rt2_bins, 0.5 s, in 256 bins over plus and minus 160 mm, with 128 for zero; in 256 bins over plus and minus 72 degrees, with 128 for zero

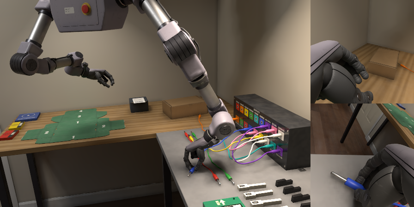R -60 -475 14, -8 2 -100, 9 100 2, 6, tips 15 39 122, 22 61 125, 5 59 124, -11 40 58, -27 38 54. L 258 131 253, 11 -66 -75, -97 8 -21, 22, tips 15 -28 124, 22 -65 125, 5 -66 125, -11 -40 66, -27 -38 59. Base. Camera -1009 -811 596, 85 44 -29, 44 -89 -6

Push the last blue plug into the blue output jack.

0 139 123 163 128 136 132 255 128 128 128 128 128 128 128 128 128 128 128 128 128 129 127 128 128 128 128 128 128 196 128 128 128 128 128 128 128 128 128 128 128 128 128 128 128 128 128 128
